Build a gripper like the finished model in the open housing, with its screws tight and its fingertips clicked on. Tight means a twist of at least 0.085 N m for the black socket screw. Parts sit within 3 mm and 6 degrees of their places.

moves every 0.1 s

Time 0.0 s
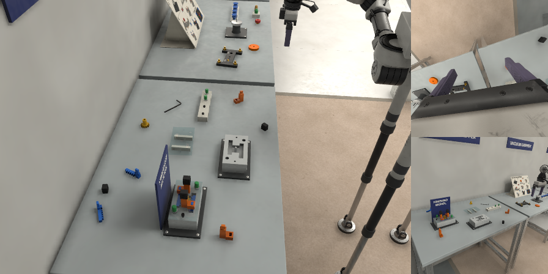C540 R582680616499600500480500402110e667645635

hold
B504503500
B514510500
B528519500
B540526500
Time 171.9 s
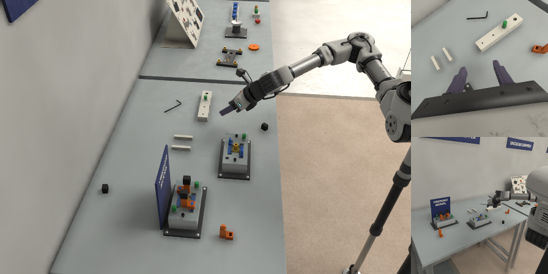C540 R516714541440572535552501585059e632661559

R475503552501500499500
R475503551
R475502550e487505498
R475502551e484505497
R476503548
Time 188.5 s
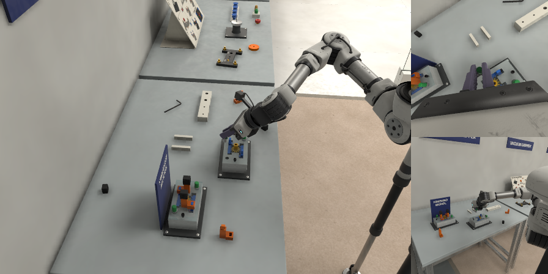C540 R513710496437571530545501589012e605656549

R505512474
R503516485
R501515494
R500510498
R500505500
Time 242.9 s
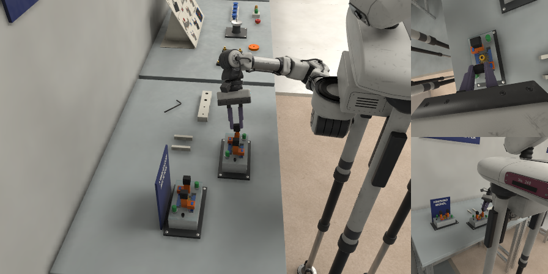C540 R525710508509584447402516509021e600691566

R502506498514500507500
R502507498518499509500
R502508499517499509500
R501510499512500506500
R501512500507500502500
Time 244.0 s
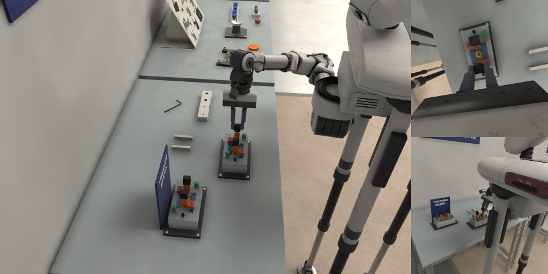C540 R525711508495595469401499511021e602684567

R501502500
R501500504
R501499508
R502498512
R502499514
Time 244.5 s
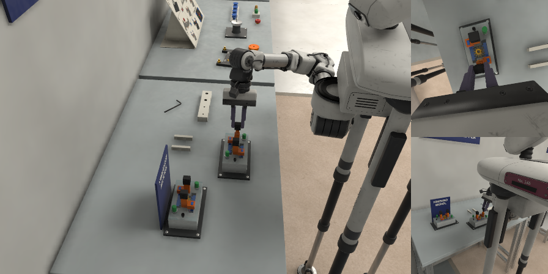C540 R525710510496595470401500510021e604684567

R501499512
R501500509
hold
R500500502
hold
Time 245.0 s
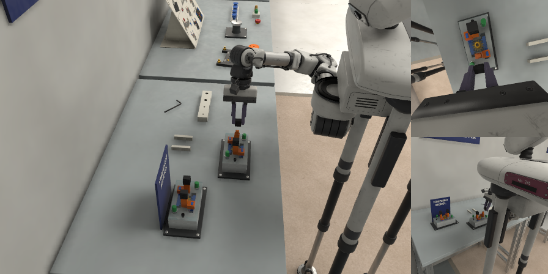C540 R526710514496595470401499510021e606684566

hold
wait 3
R499501494493500496500
R498501488486500492500
R496501486482500489500
R497501487483499490500
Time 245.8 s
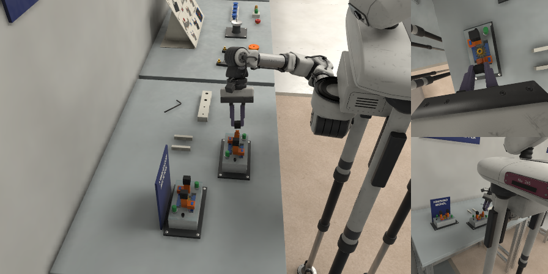C540 R525710510505589455401510510021e602688567

R498503491489499493500
R500505496
R501504499
R502503498502500501500
R502504498508500504500
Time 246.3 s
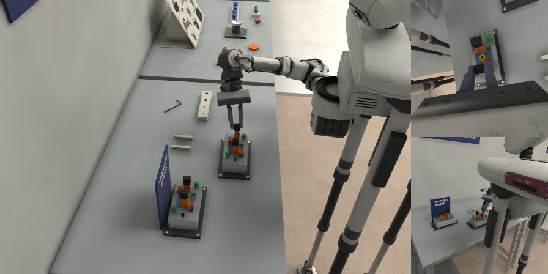C540 R525710508510584447402516508021e600691566

R502505498514500508500
R502505499517500510500
R501506499517500509500
R501508500512500506500
R501510500
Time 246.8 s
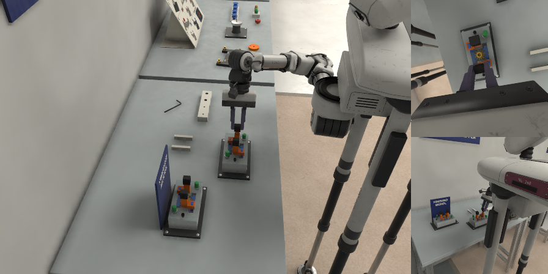C540 R525711508496595468401500510021e602684567

R500510500503500500500
hold
hold
hold
R500508500
R500505500
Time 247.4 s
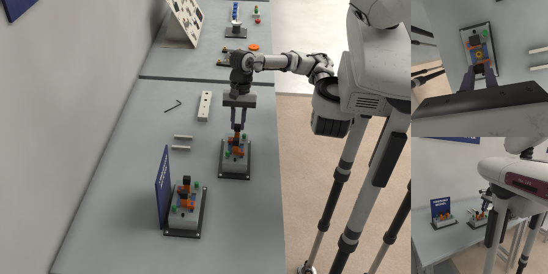C540 R525711508496595469401499510021e602684567

R501502502
R501499505
R501498511
R501498515500500500500
R501499515
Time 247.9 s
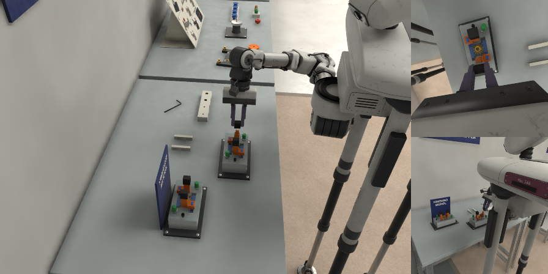C540 R525710512496595469401499510021e604684567

R501499511
R501500506
hold
hold
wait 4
R499500494493500496500
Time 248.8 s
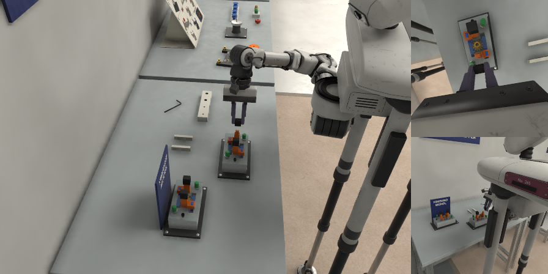C540 R526710514496595470401499510021e606684566

R498501488486500492500
R497502485482499489500
R497502486483499490500e486511500
R498503491489500493500
R499504496
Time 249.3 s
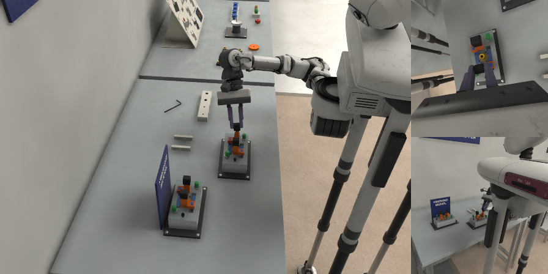C540 R525710508510584447402516507021e600689567

R501503498
R502504498502500501500
R502504498508500504500
R502505498514500508500
R501505498517500510500
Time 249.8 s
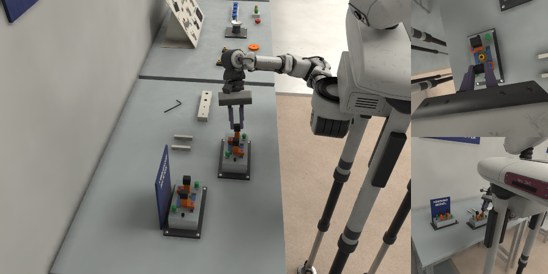C540 R525710508505589454401510509021e601687567

R501506499517499509500
R501508500512499506500
R501510501507500503500
hold
hold
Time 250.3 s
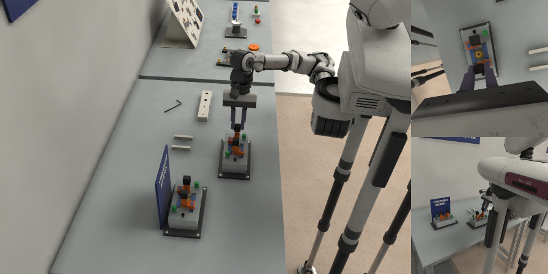C540 R525711508495595469401498510021e603683567

R500510499
hold
hold
R500508499
R500506500
R500502500
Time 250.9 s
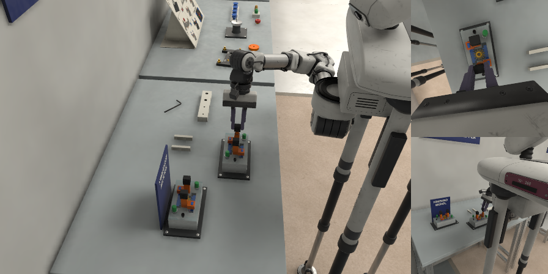C540 R525711508496595469400499510021e603683567

R500498500
R500496499
R500495500
hold
hold
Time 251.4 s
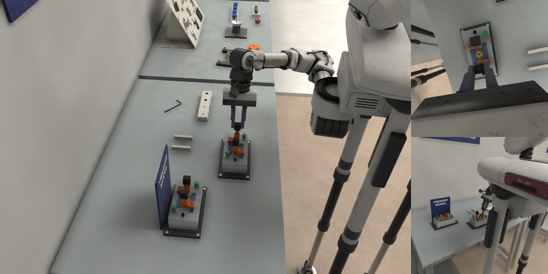C540 R525709508496595470400499510021e602681567

hold
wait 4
R500500501495500497500
R499501501489500494500
R498501502486500493500
R498501501486500493500
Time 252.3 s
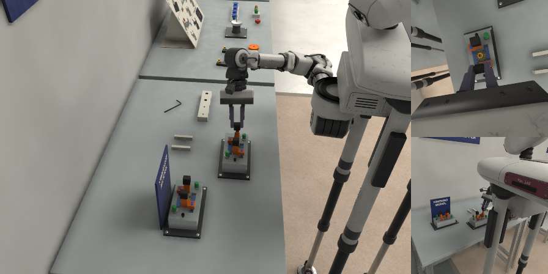C540 R525709508503590456401508509021e602685567

R499500501487500493500
R499501501488500493500
R499502501492500496500
R499503501
R500502500
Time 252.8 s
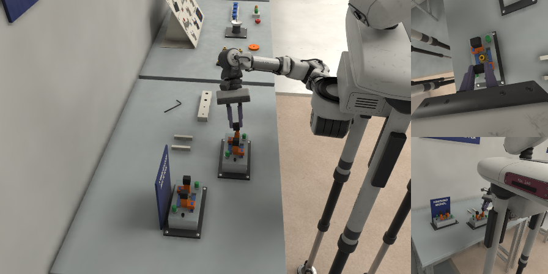C540 R524710509509582444402516507021e600691566

R500502500
hold
hold
hold
R501501499
R502501498
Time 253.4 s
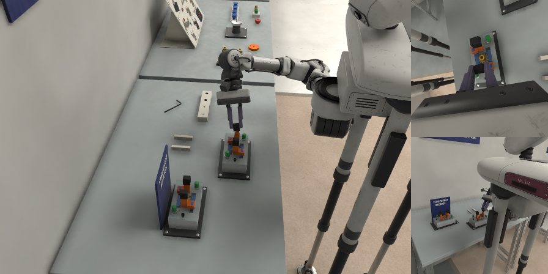C540 R524710508509582444402516507021e600691566

R502501498
R502501498501500500500
R502501498505500502500
R502502498509500505500
R501503499512500507500
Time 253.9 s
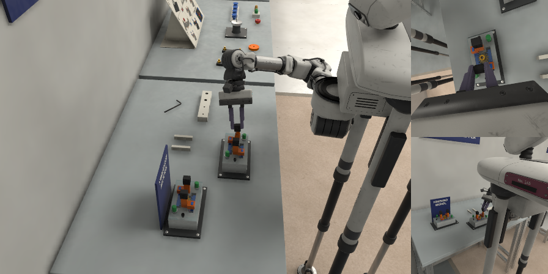C540 R525710507505587451401511509021e602690566

R501503499513500508500
R501503499512500507500
R501504499510500505500
R500506500507500503500
R500507501
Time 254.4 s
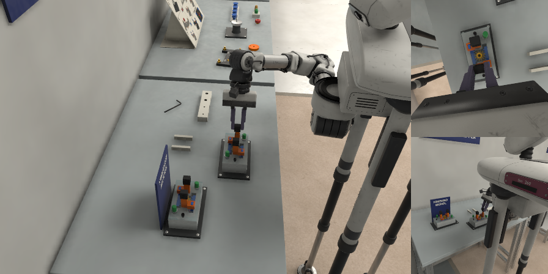C540 R525711507495594465401499510021e603685567

R501507500
hold
R501507499501499499500
hold
hold
R500504500
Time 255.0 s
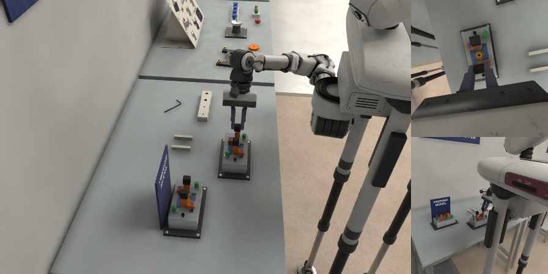C540 R525711508495594465400498510021e604685567

R500500500500500500500
R500498500
R500497500499500501500
R501497501495500505500
R502498502489501509500
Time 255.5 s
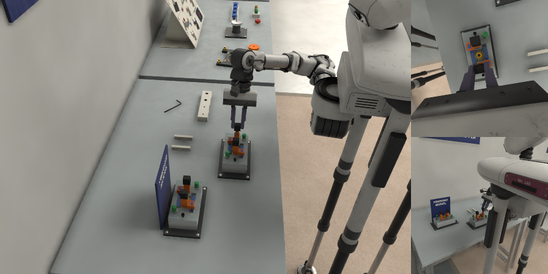C540 R525710508493593463401496509021e605687566

R503499502486501512500
R503500501486500512500
R502500501486500513500
R502500501487500512500
R502501501491500507500
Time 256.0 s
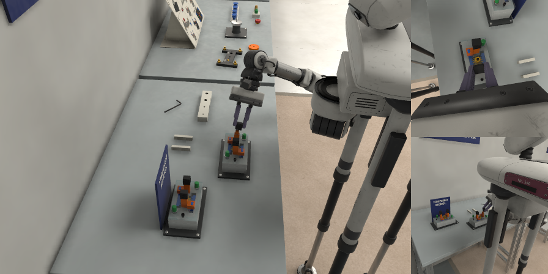C540 R526709508475579444403479513021e619707558

R501503500
R500504500
R500504500
R500503500
R500503500
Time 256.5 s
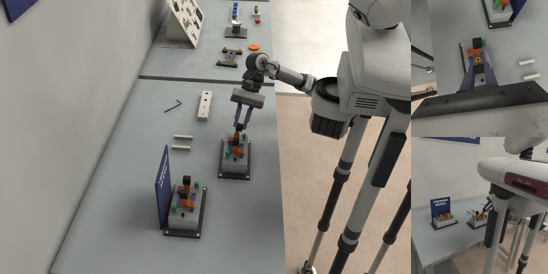C540 R527711509473575440404476514021e620711556

hold
hold
R500500500
R500498500
R500498500
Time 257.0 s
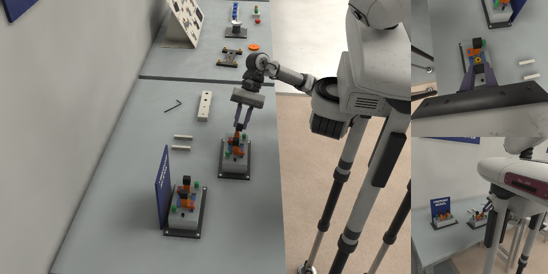C540 R527710509473575440404476514021e620710556

hold
R499500499
R497500498
R496500498
R497500499
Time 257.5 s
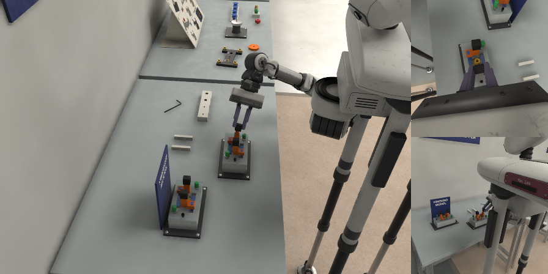C540 R526710508473575440404476514021e619710557

R498500499
R499500499501500500500
R499501499505500496500
R499501499509500492500
R499501499512500489500
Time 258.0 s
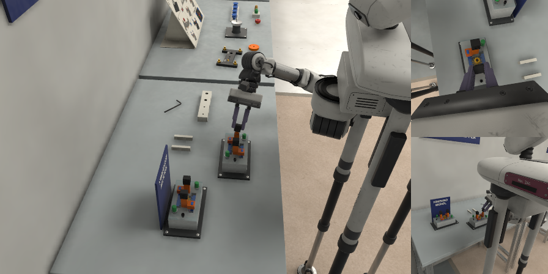C540 R525710508477580445403481512021e616705560

R499501499513500489500
R499501499512500490500
R499502499511500491500
R500502500509500492500
R500502500507500494500
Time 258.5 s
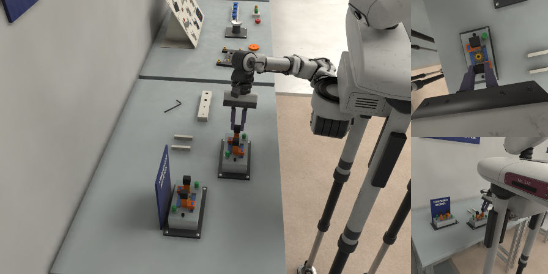C540 R525711507493593463401497510021e606689566

R500503500504500496500
R500504500503500498500
R500503501501500499500
hold
R500501500
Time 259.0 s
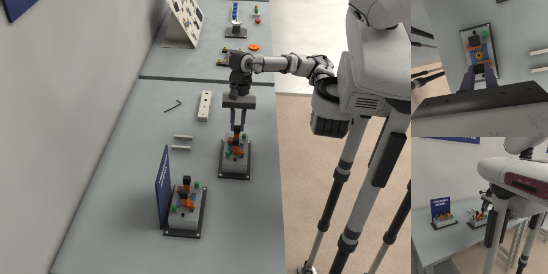C540 R525712507496594466401499510021e603686567

hold
hold
hold
hold
R500502499
R501503499
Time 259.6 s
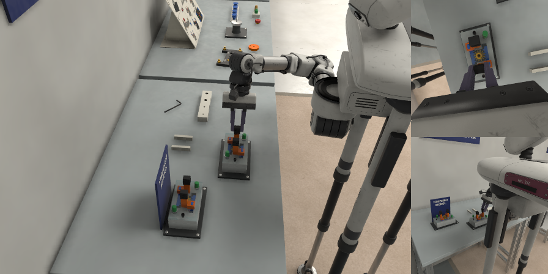C540 R525712507496594466401499510021e603686567

R501505499
R500507500
R500509499
R500510499
R501508500
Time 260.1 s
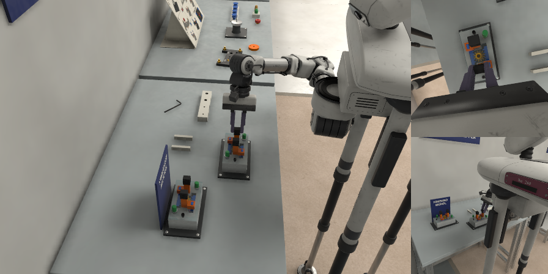C540 R525714507495594466401499510021e604687566

R501509500
hold
hold
R500502499
R500496499
R500495499
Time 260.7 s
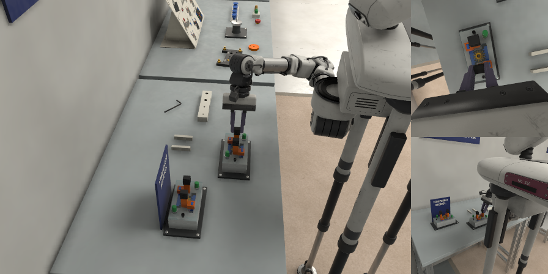C540 R525714507495594466401499510021e603687567

hold
hold
hold
hold
R501503500
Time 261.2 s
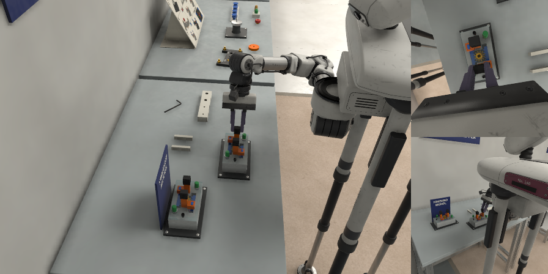C540 R525713507496594466401499510021e603686567

R500505500
R500505500
R500502500500500500514
R500501500500500499511
hold
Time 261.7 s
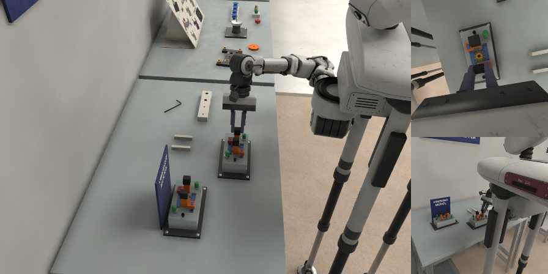C540 R525714507496594466401499510024e603687566

R500501500501500500500
hold
hold
hold
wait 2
R500497500
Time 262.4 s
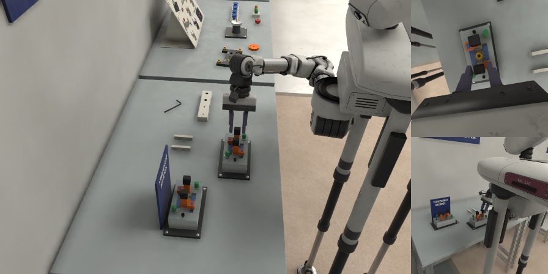C540 R525714507496594466401499510032e603687567

R500492500
R500485501
R500478503500500500540
R500472508499500500540
R501468512499500500540
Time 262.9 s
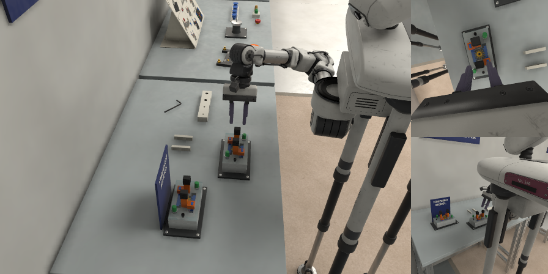C540 R525704509496594466401499510035e602682567

R502469516500500500540
R502472517500500500540
R501480514500500499540e509472498
R500487509500500499539e511472498
R501494504e507482498
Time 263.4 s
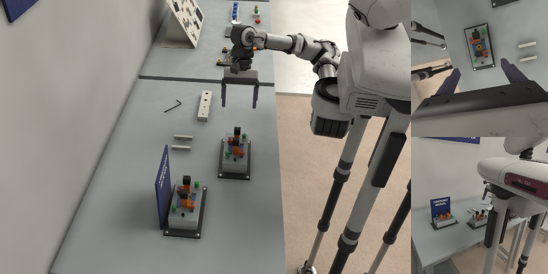C540 R526693515496594466401500510099e606671567

hold
R500501500
hold
hold
hold
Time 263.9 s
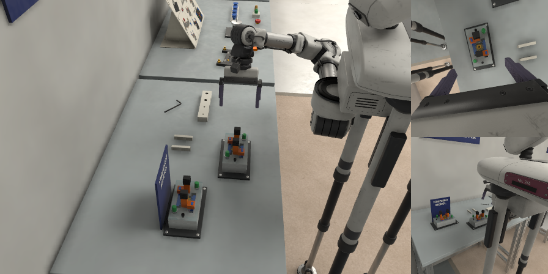C540 R526693515496594466401500510110e606670566

hold
hold
hold
hold
hold
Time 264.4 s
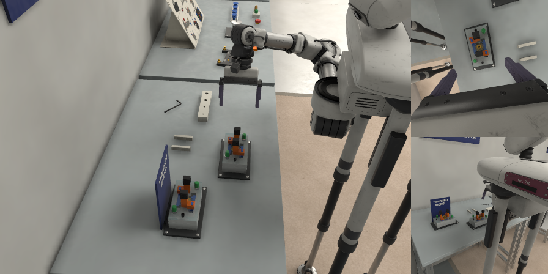C540 R526693515496594466401500510110e606670566

done
